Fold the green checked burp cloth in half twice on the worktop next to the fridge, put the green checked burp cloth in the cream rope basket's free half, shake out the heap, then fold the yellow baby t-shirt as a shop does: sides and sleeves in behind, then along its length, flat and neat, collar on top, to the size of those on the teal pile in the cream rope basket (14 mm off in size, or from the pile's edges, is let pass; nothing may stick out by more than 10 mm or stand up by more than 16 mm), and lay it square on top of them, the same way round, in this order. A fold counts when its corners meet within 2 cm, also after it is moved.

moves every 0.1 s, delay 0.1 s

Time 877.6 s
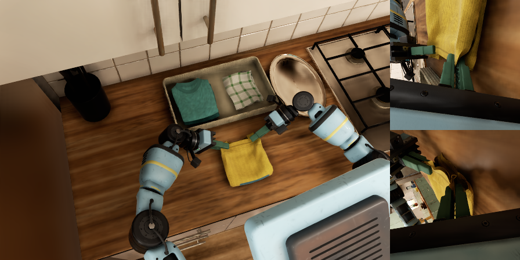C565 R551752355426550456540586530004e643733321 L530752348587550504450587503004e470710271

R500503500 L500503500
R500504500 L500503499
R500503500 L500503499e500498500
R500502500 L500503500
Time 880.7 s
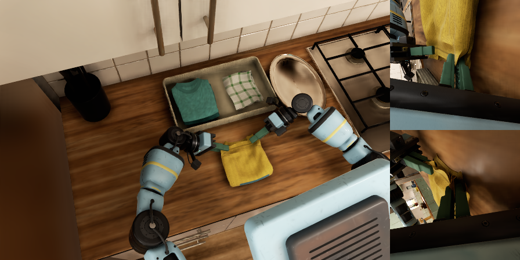C565 R551755354425550456540587530004e643735321 L530756348587550505450587503004e470711271

R498501505503502499500 L498501505502498502500
R498501507504503499500 L498502507503497502500
R498502509504503499500 L498502508503496503500
R498502509504503498500 L497501509502496504500
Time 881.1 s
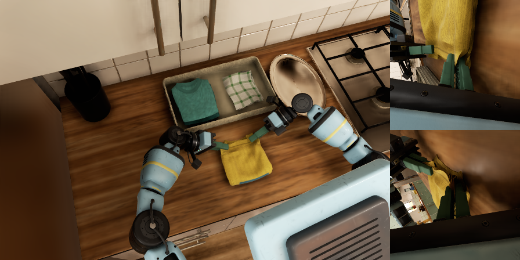C565 R551755356425552459542585532004e643734321 L530756350585552508448585504004e470710271

R497501508504504498500 L497501509502497504500
R497501509504504499500 L498501509503497503500
R498501509504504499500 L498501508503496503500
R497501508504503498500 L497501508502496503500
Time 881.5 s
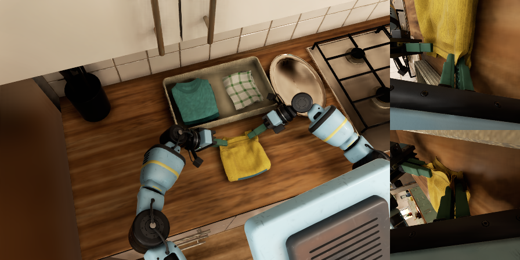C565 R550755359424555466545582535004e643733321 L529756353582555514444583505004e470709271

R497501508 L497501508
R497501509 L497501508
R498501508 L498501508
R498501507 L498501508500500501500
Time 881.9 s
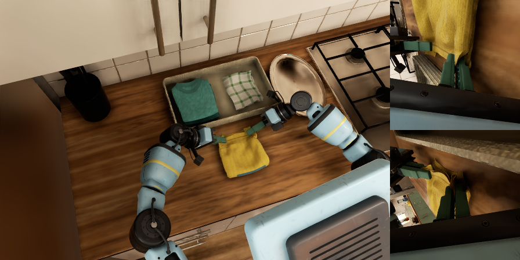C565 R549755362424558470547581536004e641732322 L528756356580557518442581505004e471708272

R498500506 L498501506
R498501505 L499501505
R499501503 L499501503
R499500502
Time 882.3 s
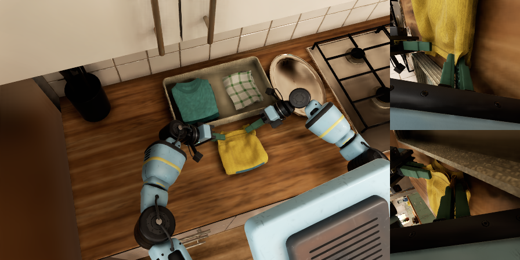C565 R548755365424558470547581536004e638730322 L527756359580557518441581505004e474709274

L500501501
hold
hold
R501497500502499501500 L500497500502501500500
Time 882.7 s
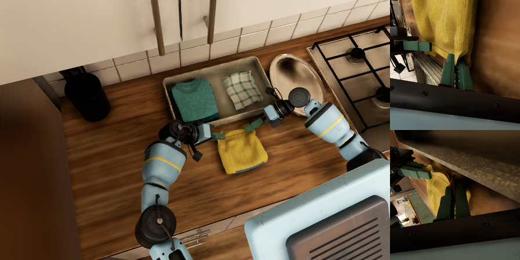C565 R548755366424558470547581536004e637730322 L527756359580557518441581505004e474710274

R502493499504498503500 L500493499505503500500
R502489497507496504500 L501488497507504501500
R502487496509494505500 L501484496509505501500
R502485495510494505500 L501483495511506501500
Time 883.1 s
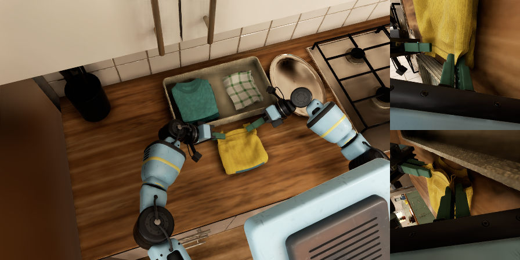C565 R548752365423557471542580543004e640730322 L527753359580557518441580512004e472708273

R502485495510495504500 L501484495511506502500
R502485494510495504500 L502484495511505502500
R502484493511495505500 L502484494512505502500
R503485493511495505500 L502485492512505503500
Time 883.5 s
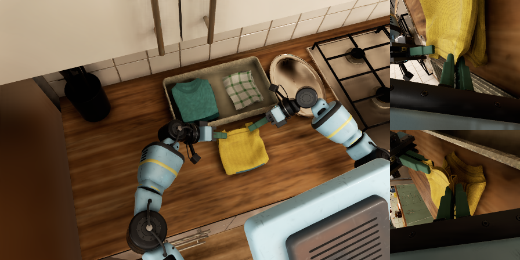C565 R549746363421556473533574558004e644730322 L528746356581555521441575530004e468705270

R502485492511495504500 L503485492512505503500
R502486491511495504500 L503486492512505502500
R502486491511495505500 L502486491512505502500
R503488491511495505500e513498499 L502488491512505503500
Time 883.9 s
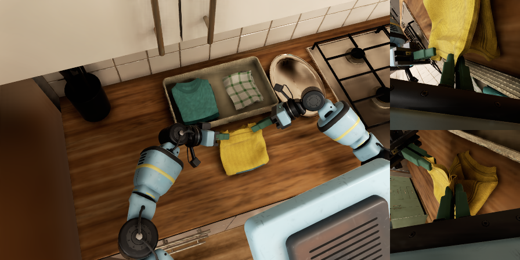C565 R550739359419555477523565572004e650730322 L529739353580554525441565548004e464702265

R503490491512494504500 L503490491511505503500
R503491491513494504500 L503491490512505503500
R502492490513495503500 L503491490513505504500e492492489
R503492490513495503500 L503492490513505505500e492493489
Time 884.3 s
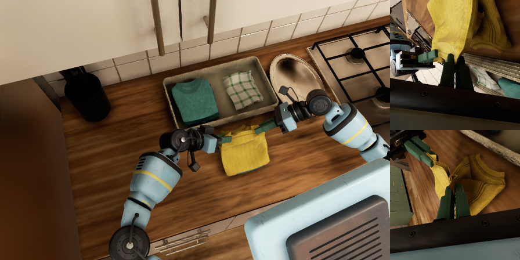C565 R551734355418553480513552584004e655730321 L530734349580553529443553563004e459701260

R504491489513495503500 L503492489513505505500e492496490
R504492489513495504500 L503492488513505504500
R503493488513495504500 L504494488512505504500
R503495488513495503500 L504495488512505504500
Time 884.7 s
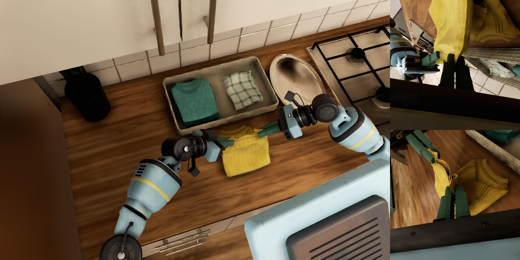C565 R553731350416552485504534594004e660730320 L531731344578552534445534576004e456698255

R504495487513495503500 L503494488513505505500
R504496488511495503500 L503495488512505504500
R503496490510496502500 L503497489510504503500
R502498493508497502500 L503499492507503503500
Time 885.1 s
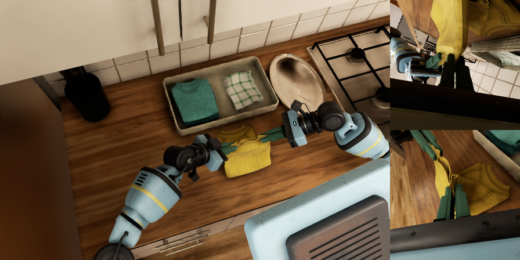C565 R555728345415551488496516599004e665732318 L533728339578551538449516584004e452698251

R501499495505498501500 L502498495505502502500
R501500497
R500500499501500500500 L500500499
hold
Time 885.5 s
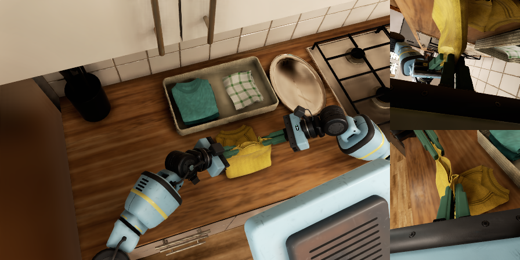C565 R555728342414550490493508599004e666732318 L534728336577550539451508587004e451698249

R500500500
B499500500
B491500501
B476500501
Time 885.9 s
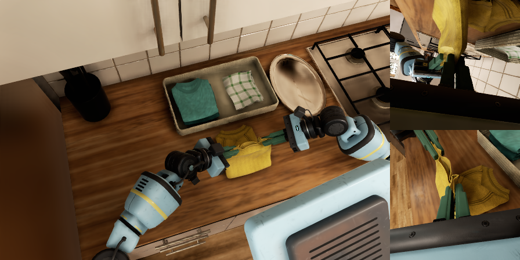C565 R555728342414550490493508599004e667732317 L534728336577550539451508587004e451698248

B460500502
B451499503
L501498497501500501500 B450499503
B459500502
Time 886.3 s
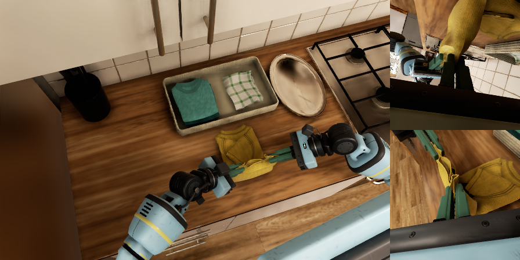C565 R560728324414550490492507599004e670732304 L538728318577550540450508586004e455698233

B474500501
B490500500
R499502504500499500500
hold
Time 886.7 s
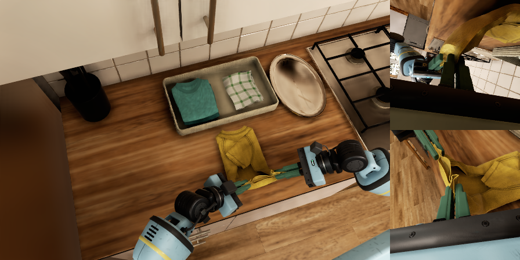C565 R562728315414550490492507599004e674732291 L541728308577550540450507586004e459698220

hold
hold
hold
hold
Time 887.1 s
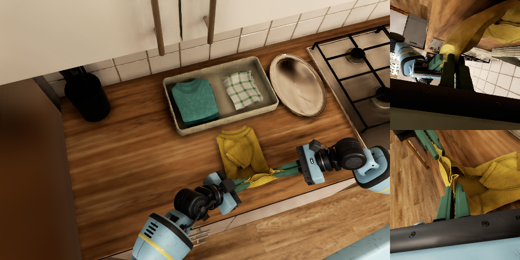C565 R562728316414550489492507599004e673732292 L541728309577550540450508586004e458698221

hold
R501502499503499500500 L501502499503501502500
R502504497507498501500 L501504497506503504500
R502506495511496501500 L502506495509504505500
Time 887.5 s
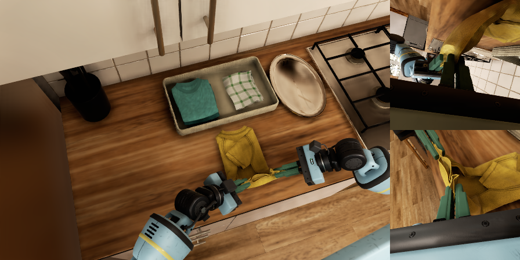C565 R562728316414550490491504599004e674732292 L541728309576551540451504587004e458698221

R503507495513496501500 L502507495511504506500
R503509495514496501500 L502508495513504507500
R503509494514495501500 L503509494513505507500
R503509494514495501500 L503509493512505507500
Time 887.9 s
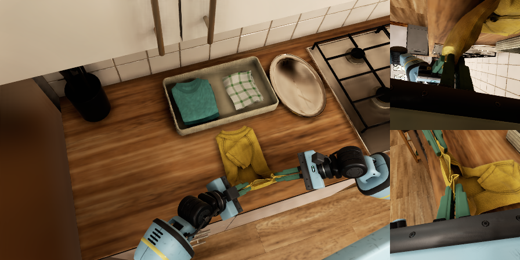C565 R563732313414550494485485598004e677734290 L542732307574550544457484589004e457699219

R504509494514496501500 L502509494512505507500
R504509493514496501500 L502509494512505507500
R503510493514495501500 L503510493512505507500
R503510494514495501500 L503510493512505507500
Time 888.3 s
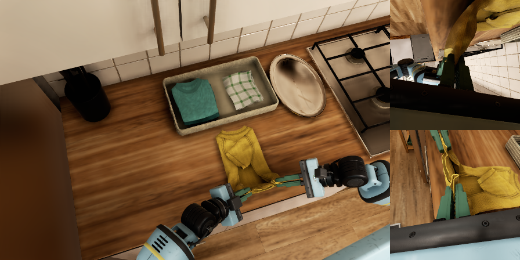C565 R565736310413549499479464591004e680737288 L543736304572549548467464587004e456701217

R503510494513495500500 L502510494512505507500
R503510493514495500500 L502510493511505508500e499496497
R503512492514495499500 L503511492511505509500e500493498
R503512492514495499500 L503511493511505509500e501492499
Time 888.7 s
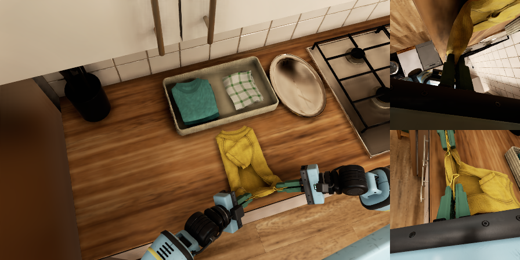C565 R566740307413549503473446579004e684739285 L544740301571549551478446581004e455701216

R503512493514495499500e508500496 L503512493511505508500
R503512493514495499500 L503512492511505508500
R503511492514495499500 L502512492511505509500e502492500
R503512492514495499500 L502512492511505509500e499502499
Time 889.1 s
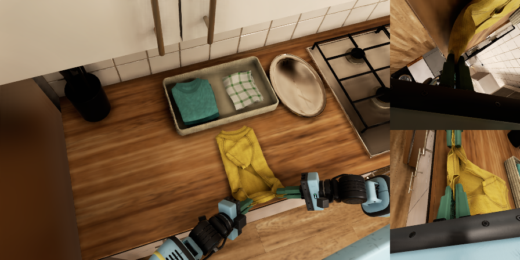C565 R567746304413549507466431564004e687740283 L546746298568549554492431572004e455697215

R503511493513495499500 L503511493511505509500
R503510493513495498500 L502510494511505509500
R503511492514494498500 L502511493510506509500
R503511493514494498500 L502510493510506509500
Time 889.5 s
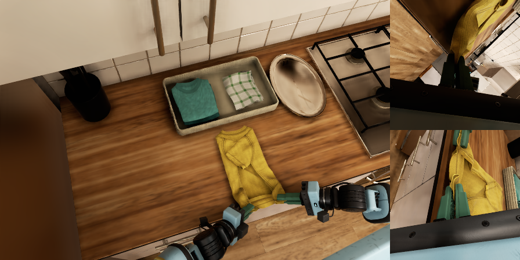C565 R568750301413549511461420545004e690742281 L547751294566549557507420560004e454701215

R503510493513494498500 L502510493511506510500
R502510494513494498500 L501510494511505510500
R502510495513494498500 L501510495510505509500
R502510496512495498500 L502510496509506508500
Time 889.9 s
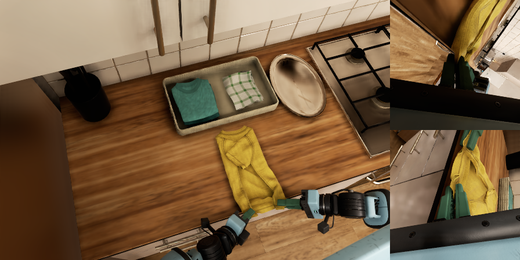C565 R569755298414549513455414525004e692743279 L548755291564549559524414545004e453708214

R502508497510495498500 L501508497508505507500
R501507498508496499500 L501506497506504505500
R500505499506497499500 L500505498503503503500
L500503499501502502500
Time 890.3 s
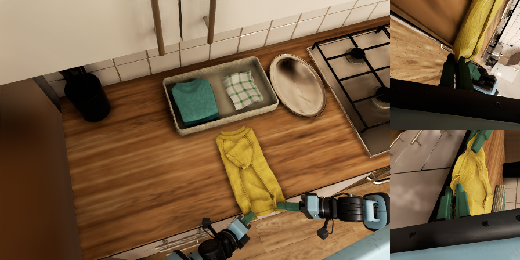C565 R570758297414548514452413509004e693743278 L548758290564548560534412534004e453711213

R500500500
hold
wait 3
R499499500500500500510 L501499501500500500510
R498497501500500500524 L501498502501499500524
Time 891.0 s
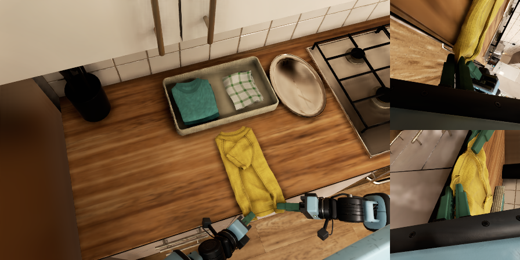C565 R570759297414549514452413508004e693743278 L548759290564549559536413533004e453711213

R497496501 L502497503
R496497501500500500517 L503496502500500500517
L502497502
R499500501500500500511 L500500502500500500511
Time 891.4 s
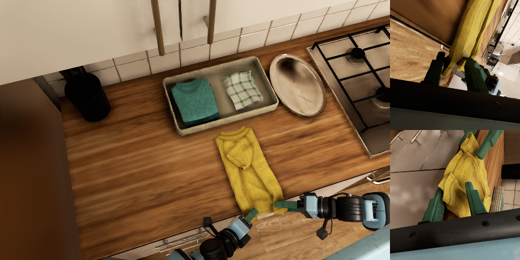C565 R569757297414549514452413508041e692743279 L549757291564548560535412533040e453711214

R501502501 L499502500
R503503500500500500506 L497503498500500500506
R508504500 L493503496
R512503499 L491503493
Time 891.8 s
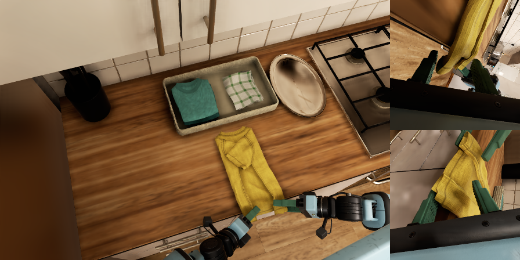C565 R569758297414549514452413508057e692743279 L549758291564548560535412533057e453711214

R515502497 L490503489e494494487
R517501494 L489502486e493493484
R516501491 L491500484e494498483
R515500489500500501503 L493500483500500500503e494502482
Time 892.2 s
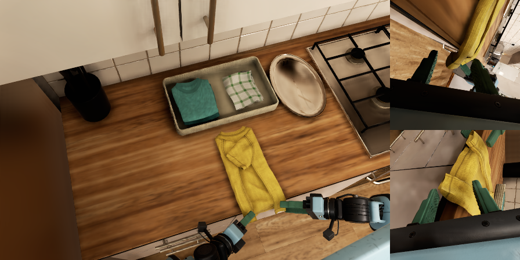C565 R575759296414549514452413508058e699742275 L544759287564548560535412533058e451710208

R512500488 L496501483
R509501489 L499501486
R505500494 L500500492
hold
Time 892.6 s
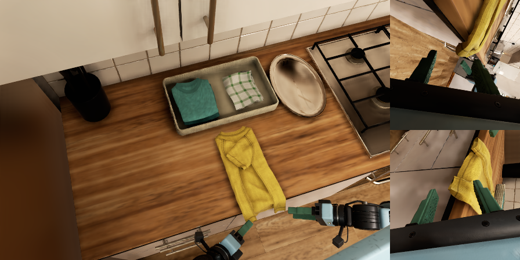C565 R581759291413548514453412508061e705739271 L542759280564548560535412533061e448711201

R500500500
hold
hold
hold
R500496501498503497497
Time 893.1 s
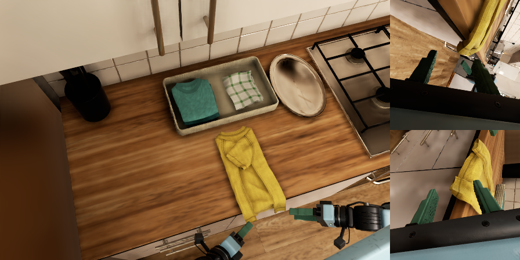C565 R581759291413548514453412508061e705739270 L542759279564548560535412533061e448711201

R500491502496506494500
R500486502494508491496
R501484503492509489496
R502483503492510488500
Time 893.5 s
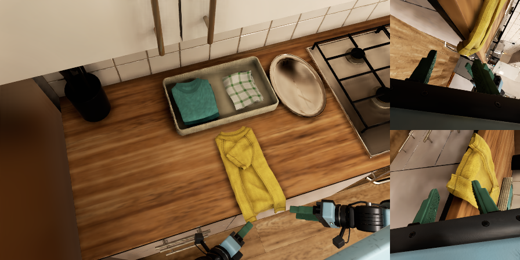C565 R581755291420558518445418519054e702738274 L542759279564548560535412533061e448711201

R502484504492511488500
R501485504492511489500
R501485504491511489495
R502487504491511488500
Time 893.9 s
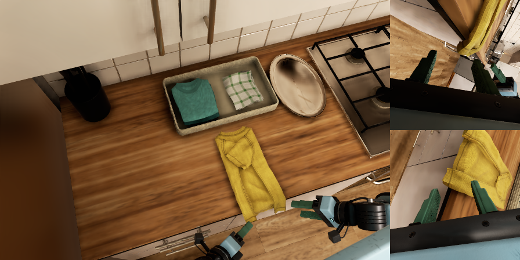C565 R582749293433571522438430536054e693733282 L542759279564548560535412533061e448711201

R502488504492511488500
R502490504492511488500
R501491504492511489496
R501493504492512490500
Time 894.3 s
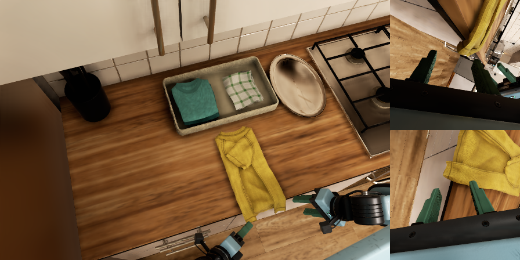C565 R583743294451584521434448555049e682726290 L542759279564548560535412533061e448711201

R500495504493513491500
R498496505493514493500
R496496506494516495496
R493496506494516496500
